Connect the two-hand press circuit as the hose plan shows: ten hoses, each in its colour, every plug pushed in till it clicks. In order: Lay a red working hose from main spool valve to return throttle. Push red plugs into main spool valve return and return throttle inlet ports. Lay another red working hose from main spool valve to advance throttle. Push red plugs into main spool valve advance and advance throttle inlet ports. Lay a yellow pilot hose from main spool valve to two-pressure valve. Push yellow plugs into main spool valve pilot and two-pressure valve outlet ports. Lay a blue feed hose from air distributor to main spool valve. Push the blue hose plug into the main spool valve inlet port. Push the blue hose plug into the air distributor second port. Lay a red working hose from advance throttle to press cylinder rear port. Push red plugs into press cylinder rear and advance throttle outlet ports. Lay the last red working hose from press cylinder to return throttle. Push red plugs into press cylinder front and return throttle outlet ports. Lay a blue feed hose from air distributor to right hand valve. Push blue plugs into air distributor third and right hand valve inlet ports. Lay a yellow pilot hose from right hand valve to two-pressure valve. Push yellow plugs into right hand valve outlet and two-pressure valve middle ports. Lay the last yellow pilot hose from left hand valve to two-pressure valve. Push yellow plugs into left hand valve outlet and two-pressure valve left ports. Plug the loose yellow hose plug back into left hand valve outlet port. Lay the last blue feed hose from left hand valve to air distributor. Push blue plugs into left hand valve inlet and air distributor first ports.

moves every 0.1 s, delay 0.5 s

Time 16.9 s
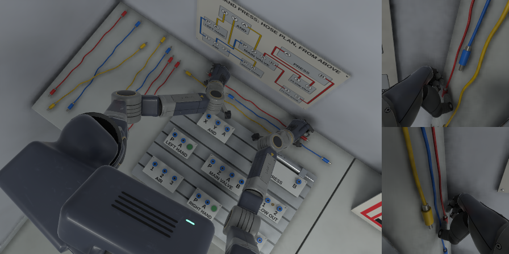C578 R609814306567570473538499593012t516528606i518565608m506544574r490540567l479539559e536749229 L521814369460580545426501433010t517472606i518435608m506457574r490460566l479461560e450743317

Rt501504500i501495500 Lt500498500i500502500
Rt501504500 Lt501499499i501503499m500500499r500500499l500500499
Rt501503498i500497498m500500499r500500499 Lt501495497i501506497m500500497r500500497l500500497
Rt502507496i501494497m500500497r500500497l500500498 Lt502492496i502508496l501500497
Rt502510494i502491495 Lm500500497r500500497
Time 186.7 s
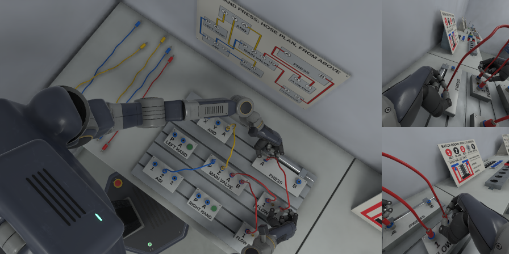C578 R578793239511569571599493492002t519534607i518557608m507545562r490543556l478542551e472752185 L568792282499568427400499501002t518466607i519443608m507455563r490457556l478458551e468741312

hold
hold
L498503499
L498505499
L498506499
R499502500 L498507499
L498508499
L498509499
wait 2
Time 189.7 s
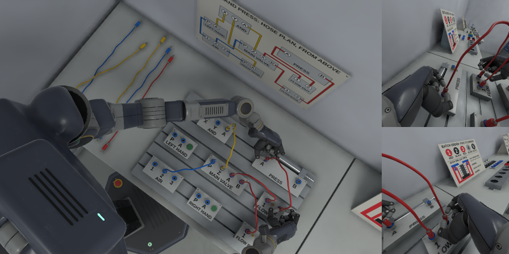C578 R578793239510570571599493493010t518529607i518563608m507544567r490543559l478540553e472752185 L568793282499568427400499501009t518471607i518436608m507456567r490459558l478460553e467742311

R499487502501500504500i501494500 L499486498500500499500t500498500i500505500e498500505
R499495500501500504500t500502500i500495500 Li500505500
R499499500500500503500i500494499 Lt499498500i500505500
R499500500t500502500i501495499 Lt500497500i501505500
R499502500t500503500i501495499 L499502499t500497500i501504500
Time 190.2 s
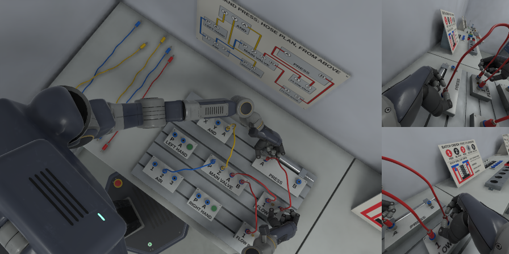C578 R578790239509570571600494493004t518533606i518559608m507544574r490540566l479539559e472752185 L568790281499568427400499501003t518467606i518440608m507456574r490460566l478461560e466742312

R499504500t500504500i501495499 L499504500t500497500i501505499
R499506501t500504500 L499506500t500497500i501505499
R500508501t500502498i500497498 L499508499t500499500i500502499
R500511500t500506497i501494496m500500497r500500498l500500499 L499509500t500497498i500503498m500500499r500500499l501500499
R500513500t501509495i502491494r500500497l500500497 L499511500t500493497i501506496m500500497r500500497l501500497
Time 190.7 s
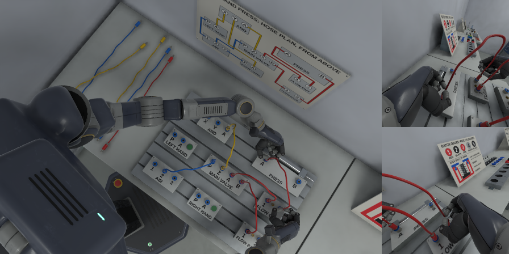C578 R578788239506570572600500492000t518536607i519552608m507544575r490540566l479539559e472753187 L568788281499568427400500501000t517464607i519447608m507456574r490460566l478461560e466742313

R500513500t501510495i502491495m500500497l501500497 L499512499t500491496i502509495
R499515500t500510496m500500497r500500497 L498514499m500500497r500500497l501500497
R499514500m500500497r500500497l501501498 L497515497m500500497r500500497l501500497
R498513501m500500497l500500498 L496515496m500500497
R500510500t500509497i501493497m500500497r500500497l500500498 L496515498m500500497r500500497l500500498
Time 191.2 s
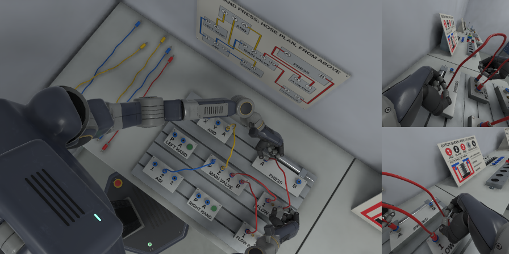C578 R578789240506569572600499492000t518537606i520551607m507544573r490540565l479539559e473753189 L568789281500568427400501501000t519462605i519449607m507456574r490460566l479461560e468741312

R501510498m500500497r500500497l500500498 L497515500m500500497r500500497l500500498
R501510497m500500497l500501498 L500511502m500500497l500500498
R501508496m500500497r500501497l500501498 L500510503m500500497r500499498l500499498
R500502497m500500497 L498503502m500500497
R499495498m500501498l500501499 L497496500r499499499l500499499
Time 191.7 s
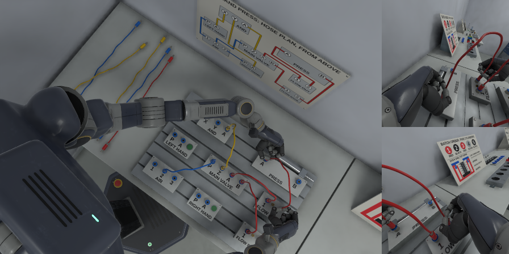C578 R578791240507569572600499492000t519537605i520549605m507544569r490540561l479540555e473753189 L569790281501568427400501500000t519461604i519449606m507456569r490460561l479461555e468741312

R498496500t500509496r499501499l500501499 L497496499m500499498r499499499l500499499
Lt500491496
Rt500509496m500500499r500501499 Lr500499499l500499499
Rt500506498i500496498r500502499 Lt500492496i502508495r500499499
Rt500505498 L499499500t499495498i501505497
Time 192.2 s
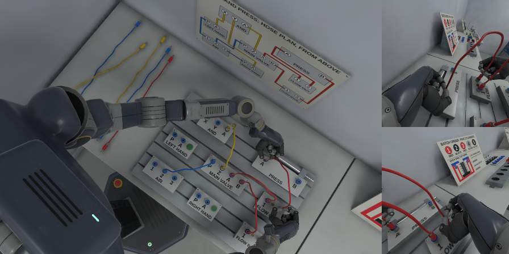C578 R579790240506570572600499492000t519537606i521549606m507544564r490541557l479541552e473753189 L569790282500568427400500501000t519462605i519450607m507456564r491459558l479460552e467741312

Rm500500501 Lt499496498i501504497r500499499
Lr500499500
Rr500500501 Lm500500501
hold
Ri500496498l500500501 Lt499496498l500500501
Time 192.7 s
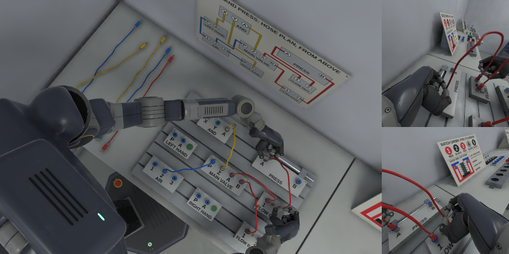C578 R579790240506570572600500492000t518538607i520550607m507545562r490542556l478542551e473753189 L568790281499568427400500501000t519462606i519449608m507455563r490458556l478458551e467742312

Rt499500498i499503499m500499503r500499502l501499503 Lt499501500i500498499m500501503r500502502l501501502
Rt499494500i498512501m499500506r500499503 Lt499507502i499489500m499501507r500501504l501502505
Rt499490501i498516501m499499509r500499505l500499504 Lt498511502i498485500m499501509r500501506l501502506
Rt500489502i498514501r500499504l500499503 Lt499511502i498487500r500501504l500501504
R499499500t500494501i499507500m500499504 Lt499506501i499494500m500501504r500500502
Rt500498499m500500502r500500502l500500502 Lt500502499m500500502r500500502l500500502
Rr500500502l500500502 Lr500500502
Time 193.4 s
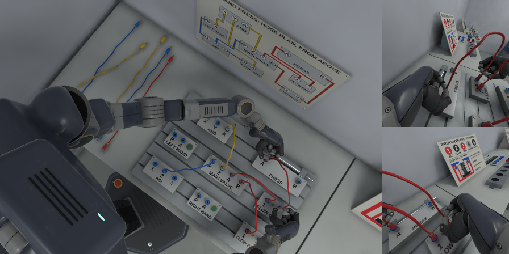C578 R578790240506570572600500493000t518537606i519552607m507544565r490542558l478541553e473753189 L568790281499568427400500501000t519463606i519447608m507456565r490458557l478459552e467742312

Rm500500501r500500502 Lr500500502
Rr500500502l501500502 Lt500500499r500500502
R499497497 L498497502
R498492491r500499501e499499495 L498491507r500501501
R495487482r500499501l500499501 L498484515r500501501
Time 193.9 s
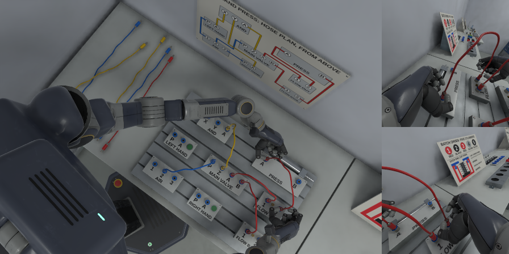C578 R578790240506570572600500493014t517527607i517567608m506544574r490541564l478540558e473753188 L569790281499568427400500501013t517473607i517433608m506457574r490459564l478461559e467742312

R492484473 L497479524
R488485463 L495477531l500500501
R485487457 L493475538
R483486455 L490472541
R482478459 L487468538
R484469470e488491485 L484464532e492495518
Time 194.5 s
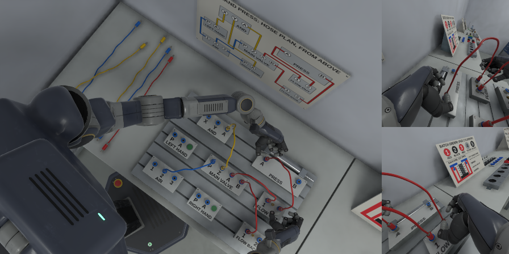C578 R577786234506570571600500492014t517527606i517567608m506543574r490540566l479539560e470752184 L568785286500568427400500500013t517473606i517433608m506457574r490460566l478461559e466741315

R489459491e497495491 L480460524e489496516
R495453511e506501499 L477457517
R499453523e515506505 L476456511
R501455528 L476455507500501500500
R501456529500499499500 L475455504
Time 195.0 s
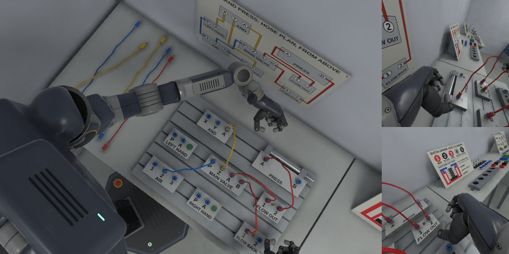C578 R569776211506570571600499492014t517527606i517567608m506543574r490540566l479539560e461747174 L563769307500568427400500500013t517473606i517433608m506457574r490460566l478461560e463739324

R501457528500498497500e529513524 L475454502501499500500
R500459527498496491500 L474453502504495500500
R499461526497494486500 L473453502506491501500
R499461525497493483500 L473453501507488501500
R499462524497493483500 L475454500509488500500
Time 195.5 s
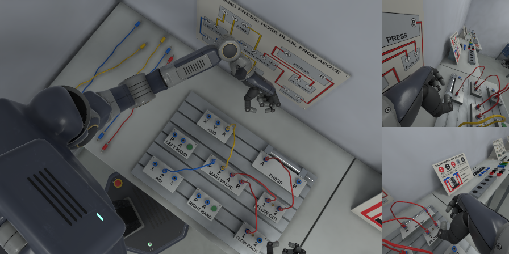C578 R568751220506570571600499493014t517527606i517567608m506543574r490540566l479539560e470750178 L551745314500569427400500500013t517473606i517433608m506457574r490460566l478461560e456739329

R500466522496493483500 L477459500509488500500
R500470520497494483500 L480464500508488501500e503484518
R500475517498495485500 L483469500507489501500
R499481513498495489500 L487477501506492500500
R499490507499497494500 L493488500
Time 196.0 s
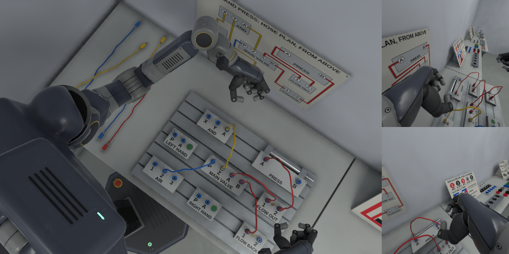C578 R569728234515571569597477503014t517527606i517567608m506543574r490540566l479539560e483751177 L537720316510576436401501484013t517473606i517433608m506457574r490460566l478461560e453737334

L497496499
hold
L499499500500500500500
hold
L499500499
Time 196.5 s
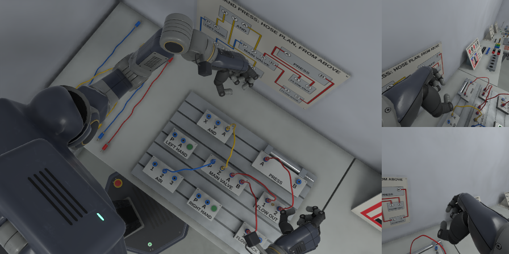C578 R569715244526570566587454515014t517527606i517567608m506543574r490540566l479539560e492748170 L529704317521584451406504466013t517473606i517433608m506457574r490460566l478461560e455730341

hold
L500499499
hold
hold
hold
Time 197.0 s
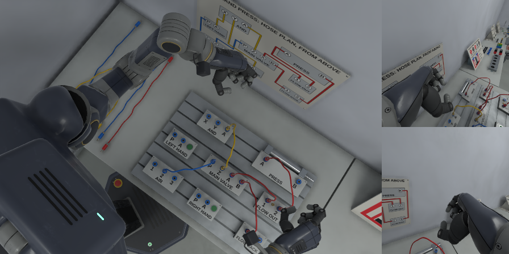C578 R570715244526570567587453515014t517527606i517567608m506543574r490540566l479539560e491748170 L528703317521584450406503466013t517473606i517433608m506457574r490460566l478461560e455729341

B499500503
B498501511
B497501520
B495502530
B493503539
B492503547
B491503554
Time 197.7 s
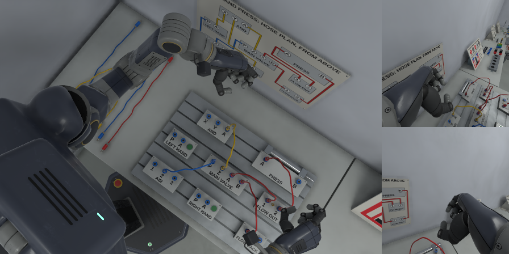C578 R570715245526570567587453515014t517527606i517567608m506543574r490540566l479539560e492748171 L528703318521584450406503465013t517473606i517433608m506457574r490460566l478461560e453729341

B489503561
B488504567
B488504572
R498499499 B487504575
B486504577
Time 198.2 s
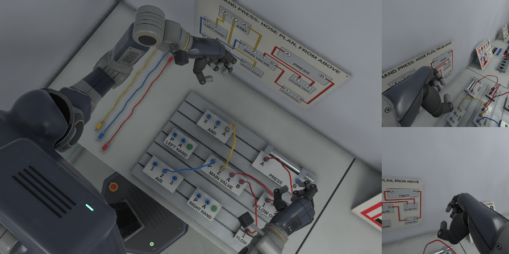C578 R563715263516570570584453528014t517527606i517567608m506543574r490540566l479539560e497748179 L511703329528584454412503452013t517473606i517433608m506457574r490460566l478461560e432729341

B486504579
L499499498 B487504579
B487504577
B487504574
B487504571
